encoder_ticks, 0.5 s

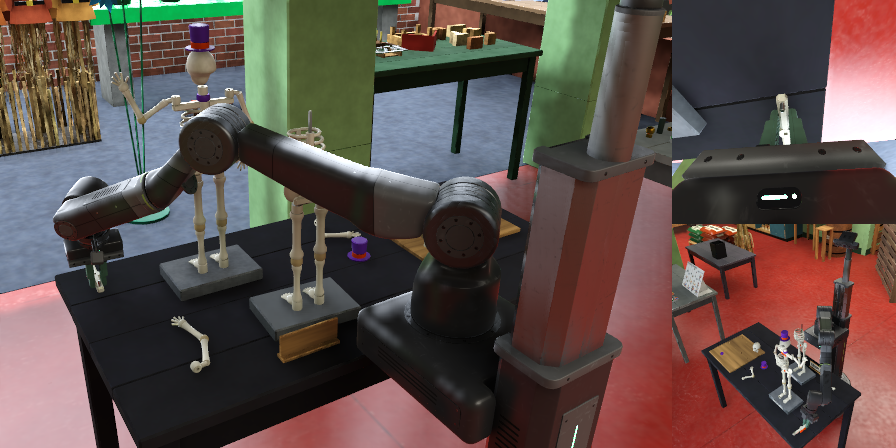R joints -42 84 31 -13 56 54, 710 435 37, 25 -3 -97, 11 99 0, 13. Torso joints 524. Base. Camera -631 731 814, 74 -51 -44, -56 -83 3
1575,3004,2398,1898,2684,2665,13,524,0,0,2048

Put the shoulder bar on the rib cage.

1535,2830,2632,1849,2692,2905,0,524,0,0,2048
